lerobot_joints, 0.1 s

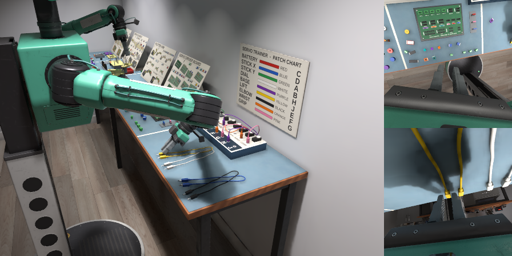R joints 79 34 -111 98 -59 79 -114, 402 -122 23, -69 14 -71, -20 -98 0, 16. L joints 122 88 -97 126 -70 95 -157, 410 396 344, 13 -21 -97, -33 -93 16, 19. Torso joints 697. Base. Camera 27 -1152 669, 40 80 -44, 90 -44 0
{"right_j1.pos": 78.9, "right_j2.pos": 33.6, "right_j3.pos": -110.9, "right_j4.pos": 97.8, "right_j5.pos": -59.1, "right_j6.pos": 78.6, "right_j7.pos": -114.0, "right_grip.pos": 15, "left_j1.pos": 121.8, "left_j2.pos": 88.1, "left_j3.pos": -97.5, "left_j4.pos": 125.9, "left_j5.pos": -70.3, "left_j6.pos": 94.9, "left_j7.pos": -157.4, "left_grip.pos": 17, "t1.pos": 697.2, "forward.pos": 0.0, "left.pos": 0.0, "turn_left.pos": 0.0}

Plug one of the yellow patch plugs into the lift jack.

{"right_j1.pos": 78.1, "right_j2.pos": 33.5, "right_j3.pos": -111.1, "right_j4.pos": 97.8, "right_j5.pos": -59.7, "right_j6.pos": 77.9, "right_j7.pos": -114.1, "right_grip.pos": 24, "left_j1.pos": 121.8, "left_j2.pos": 88.1, "left_j3.pos": -97.5, "left_j4.pos": 125.9, "left_j5.pos": -70.3, "left_j6.pos": 94.9, "left_j7.pos": -157.4, "left_grip.pos": 17, "t1.pos": 697.2, "forward.pos": -0.1, "left.pos": 0.1, "turn_left.pos": 0.0}
